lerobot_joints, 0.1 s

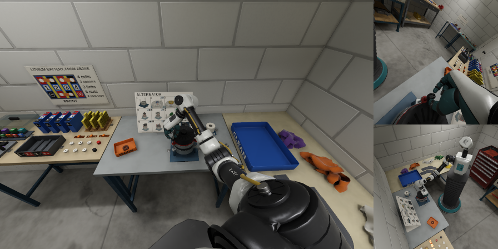R joints 36 25 83 61 -105 -62, 522 -302 184, 1 0 -100, 31 95 0, 8, tips 15 30 124, 15 63 125, 7 43 74, -10 40 66, -21 39 59. Torso joints 443. Base. Head -37 41. Camera 60 -55 733, 60 -45 -66, -60 -80 0
{"j1.pos": 35.8, "j2.pos": 25.5, "j3.pos": 82.7, "j4.pos": 60.5, "j5.pos": -104.6, "j6.pos": -61.5, "grip.pos": 8, "thumb_x.pos": 14.9, "thumb_y.pos": 30.4, "thumb_z.pos": 124.3, "index_x.pos": 15.2, "index_y.pos": 62.8, "index_z.pos": 125.5, "middle_x.pos": 6.6, "middle_y.pos": 43.2, "middle_z.pos": 73.9, "ring_x.pos": -10.0, "ring_y.pos": 40.1, "ring_z.pos": 65.6, "little_x.pos": -21.4, "little_y.pos": 38.8, "little_z.pos": 59.2, "t1.pos": 442.5, "forward.pos": 0.0, "left.pos": 0.0, "turn_left.pos": 0.0, "pan.pos": -37.0, "tilt.pos": 41.4}

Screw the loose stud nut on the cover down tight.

{"j1.pos": 35.9, "j2.pos": 25.4, "j3.pos": 82.6, "j4.pos": 60.4, "j5.pos": -104.5, "j6.pos": -61.3, "grip.pos": 6, "thumb_x.pos": 14.9, "thumb_y.pos": 32.9, "thumb_z.pos": 124.3, "index_x.pos": 15.6, "index_y.pos": 60.2, "index_z.pos": 125.5, "middle_x.pos": 6.5, "middle_y.pos": 43.2, "middle_z.pos": 73.3, "ring_x.pos": -10.0, "ring_y.pos": 40.4, "ring_z.pos": 65.8, "little_x.pos": -21.2, "little_y.pos": 38.9, "little_z.pos": 58.6, "t1.pos": 442.5, "forward.pos": -0.1, "left.pos": -0.1, "turn_left.pos": 0.0, "pan.pos": -37.1, "tilt.pos": 41.3}
